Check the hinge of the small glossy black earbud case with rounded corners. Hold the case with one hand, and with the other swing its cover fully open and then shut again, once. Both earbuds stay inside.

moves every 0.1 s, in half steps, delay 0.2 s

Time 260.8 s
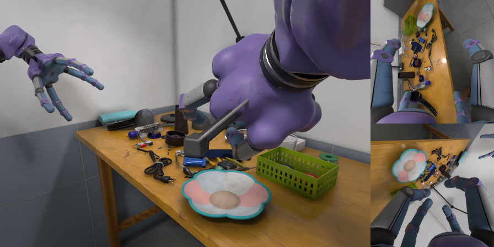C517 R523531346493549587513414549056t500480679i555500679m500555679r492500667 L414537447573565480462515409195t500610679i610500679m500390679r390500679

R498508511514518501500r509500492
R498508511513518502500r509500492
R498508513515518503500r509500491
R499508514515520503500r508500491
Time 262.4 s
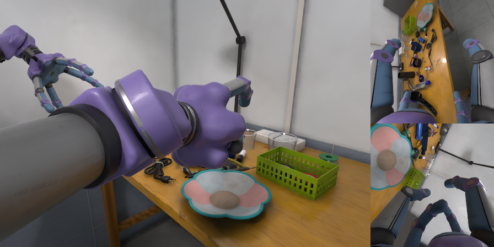C517 R524540365555533576553415499056t500480679i555500679m500555679r526500624 L414537447573565481462515409195t500610679i610500679m500390679r390500679

R498522567480528536500r500500495
R499528575478524536500r500500495
R502532581476522537500r500500496
R507540584474520537500r499500496
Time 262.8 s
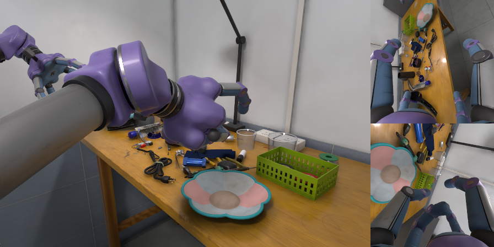C517 R523545377558553561569428497056t500480679i555500679m500555679r526500619 L414537447573565481462515409195t500610679i610500679m500390679r390500679

R511546585476516537500r499500497
R516552576479514532500
R518556566481514528500r500500499
R518558556484514525500
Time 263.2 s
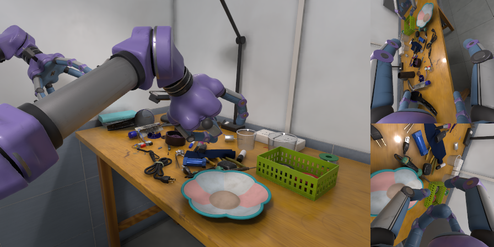C517 R525554394547577544586449498056t500480679i555500679m500555679r526500614 L414537447573565481462515409195t500610679i610500679m500390679r390500679

R518558544488512523500
R516558532491512520500
R512550520493510516500
R508540511494508511500
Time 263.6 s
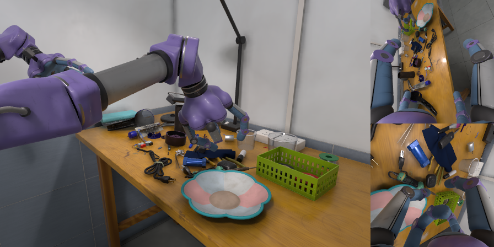C517 R527567406535588531593465495056t500480679i555500679m500555679r526500613 L414537447573565481462515409195t500610679i610500679m500390679r390500679

R505528503496506509500
R502518500499504504500
R502508500500502502500
hold
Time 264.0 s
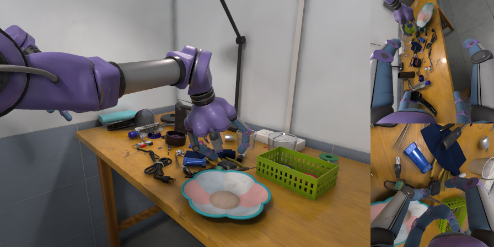C517 R528574408529592526596473491056t500480679i555500679m500555679r526500613 L414537447573565481462515409195t500610679i610500679m500390679r390500679

hold
hold
hold
hold
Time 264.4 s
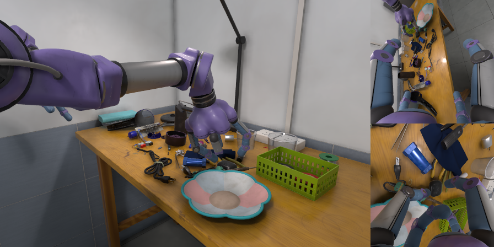C517 R528575408528592526596473490056t500480679i555500679m500555679r526500613 L414537447573565480462515409195t500610679i610500679m500390679r390500679

R502502500
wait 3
Rt500509499
Rt500517491
Rt500522486
